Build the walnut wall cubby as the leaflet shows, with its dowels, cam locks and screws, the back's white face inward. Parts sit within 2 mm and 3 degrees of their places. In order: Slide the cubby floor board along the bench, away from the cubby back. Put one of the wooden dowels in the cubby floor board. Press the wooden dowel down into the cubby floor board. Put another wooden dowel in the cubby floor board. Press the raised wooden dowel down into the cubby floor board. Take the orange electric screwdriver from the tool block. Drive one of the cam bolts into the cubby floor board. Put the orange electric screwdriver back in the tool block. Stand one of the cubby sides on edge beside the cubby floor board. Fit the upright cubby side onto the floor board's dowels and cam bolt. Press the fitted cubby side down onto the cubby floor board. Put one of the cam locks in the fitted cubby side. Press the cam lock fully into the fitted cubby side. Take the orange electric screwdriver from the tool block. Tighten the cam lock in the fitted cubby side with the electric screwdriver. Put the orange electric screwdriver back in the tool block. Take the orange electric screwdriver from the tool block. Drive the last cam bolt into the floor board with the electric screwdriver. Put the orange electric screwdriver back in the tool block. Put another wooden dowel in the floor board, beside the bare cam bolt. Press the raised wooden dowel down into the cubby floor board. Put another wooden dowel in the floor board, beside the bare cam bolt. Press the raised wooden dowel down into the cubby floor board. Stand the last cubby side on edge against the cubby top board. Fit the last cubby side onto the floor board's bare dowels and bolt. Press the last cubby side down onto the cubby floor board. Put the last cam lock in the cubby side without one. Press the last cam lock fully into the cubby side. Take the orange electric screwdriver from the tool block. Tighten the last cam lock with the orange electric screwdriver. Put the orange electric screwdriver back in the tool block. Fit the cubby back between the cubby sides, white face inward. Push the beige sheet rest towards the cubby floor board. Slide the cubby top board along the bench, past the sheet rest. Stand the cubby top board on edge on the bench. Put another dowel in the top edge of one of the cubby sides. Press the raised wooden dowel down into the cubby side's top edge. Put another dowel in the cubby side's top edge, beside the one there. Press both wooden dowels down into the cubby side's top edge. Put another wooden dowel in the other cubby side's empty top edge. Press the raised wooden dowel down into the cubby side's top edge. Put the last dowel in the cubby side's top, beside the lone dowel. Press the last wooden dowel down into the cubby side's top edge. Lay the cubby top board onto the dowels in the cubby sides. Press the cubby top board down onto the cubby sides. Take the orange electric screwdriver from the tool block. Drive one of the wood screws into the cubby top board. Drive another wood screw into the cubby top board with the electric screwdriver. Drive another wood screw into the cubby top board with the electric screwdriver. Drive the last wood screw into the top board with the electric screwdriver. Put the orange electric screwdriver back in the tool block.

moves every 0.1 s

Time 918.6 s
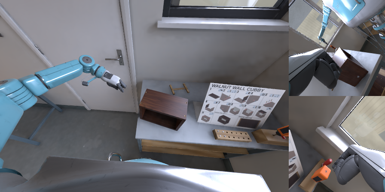C552 R700598297500600500600500491000t521544580i517547624m506543575e636540238 L467608346537593506413532538000t521456581i517452624m506457574e396559295 E504552

hold
hold
hold
hold
hold
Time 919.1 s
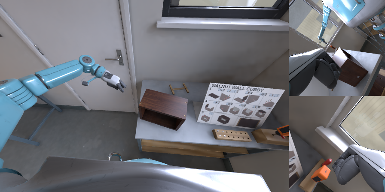C552 R700598297500600500600500491000t521544580i517547624m506543575e636540238 L467608346537593506413532538000t521456581i517452624m506457574e396559295 E504552

E489499
E466496
E433493
E401490
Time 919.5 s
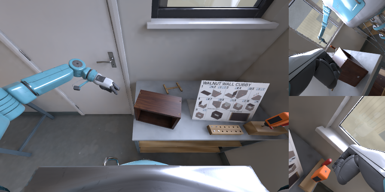C551 R690598321500600500600500503000t521544580i517547624m506543575e634540254 L453608341536593511409532527000t521456581i517452624m506457574e389559282 E497551

E375488
E361486
E359486
E371487
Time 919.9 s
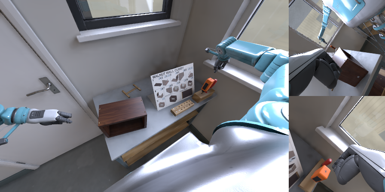C548 R613599408500600500583500556000t521544580i517547624m506543575e602541321 L402609298525593528409532474000t521456581i517452624m506457574e380560214 E465548

E395490
E429493
hold
hold
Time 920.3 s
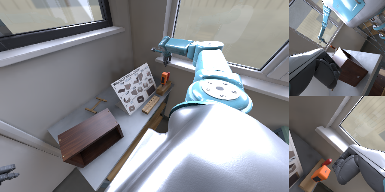C546 R544600436500600500558500582000t521544580i517547624m506543575e563542350 L385610259513593535424532444000t521456581i517452624m506457574e394561172 E445546

hold
hold
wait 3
Rt500500502i499503501
Rt499498518i499518504m500501511
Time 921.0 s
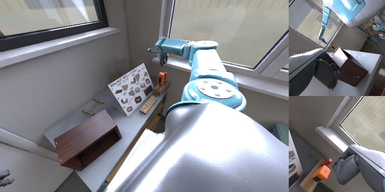C546 R537600437500600500555500583000t521544580i517548625m506543575e560542352 L384610255512593535425532442000t521456581i517452624m506457574e396561169 E443546

Rt497481538i500537504m499514534
Rt495458540i503547500m498537546
Rt495448524i504541496m499557536
Ri502526495m500542516
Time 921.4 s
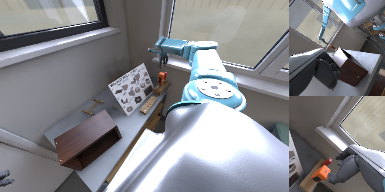C546 R537600437500600500555500583063t516507625i519594627m504578623e560542352 L384610255512593535425532442000t521456581i517452624m506457574e396561168 E443546

Rt499481498i502512497m500526502
Rt500493498m500512499
hold
hold
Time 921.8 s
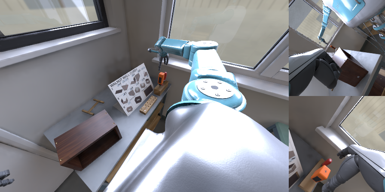C546 R537600437500600500555500583096t515488623i521606624m504605625e560542352 L384610255512593535425532442000t521456581i517452624m506457574e396561169 E443546

hold
hold
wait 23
R500509500t500509501i500494501m500496500 L497496494
R499518499t500514501i500488501m500490500 L492491488
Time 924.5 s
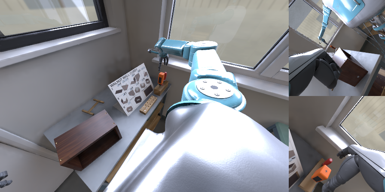C546 R537603437500600500555500583095t515493624i521601625m504603625e559542352 L383609253512593535425532441000t521456581i517452624m506457574e396561168 E443546

R499523499t500516501i500486501m500487500 L487485481
R499523500t500513500i500488500m500487500 L484482475
R500517500t500507500i500496500m500489500 L483480472
R500510500t500504500i500496500m500495500 L483481473
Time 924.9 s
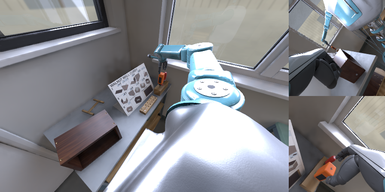C546 R537611437500600500555500583066t515507624i521589625m504588625e557544353 L377601243512593535425532441000t521456581i517452624m506457574e396557162 E443546

R500505500t500504500m500499500 L487485479
Rt500512500i500492500m500498500 L491490487
R500500500t500501500i501500500m499500500 L495495494
Rt500497500i501500500m500498500 L498498498
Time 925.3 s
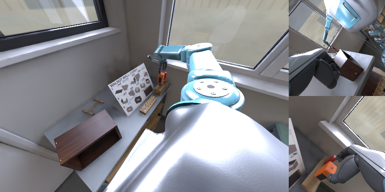C546 R537612437500600500555500583057t515513624i521585626m504586625e557544353 L373598238512593535425532442000t521456581i517452624m506457574e396555160 E443546

Ri500502500
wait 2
Rt500499500
hold
R500499500 L501499500
hold
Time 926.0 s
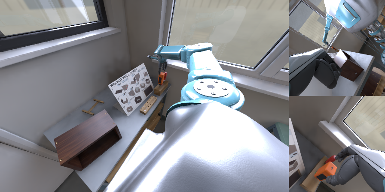C546 R537611437500600500555500583062t515509624i521585626m504585625e557544353 L374597238512593535425532442000t521456581i517452624m506457574e396555160 E443546

hold
hold
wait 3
R501507501499500500500
R502514502498500501500 L500500501
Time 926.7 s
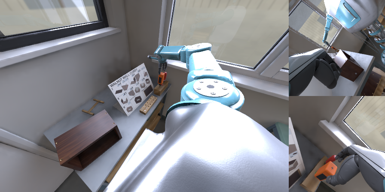C546 R537613437500600499555501583062t515509624i521585626m504585625e557545353 L374597238512593535425532442000t521456581i517452624m506457574e396555160 E443546

R502520502
R501523501
R500525500
R500525499
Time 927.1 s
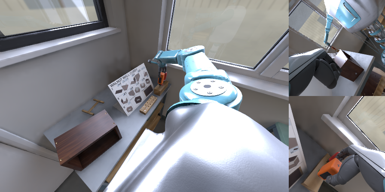C546 R537623437499600498555502583062t515509624i521585626m504585625e553548354 L374597238512593535425532441000t521456581i517452624m506457574e396555160 E443546

R500525500
R500524500
R499521500
R499517500
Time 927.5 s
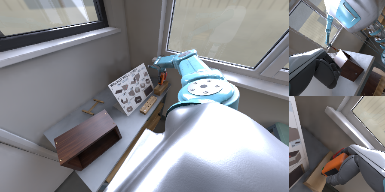C546 R537632437499600498555502583062t515509624i521585626m504585625e549553355 L374597238512593535425532442000t521456581i517452624m506457574e396555160 E443546

R500509500
R500503500
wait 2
Rt500503500i500498500m500497500
Rt500506500i500496500m500495500
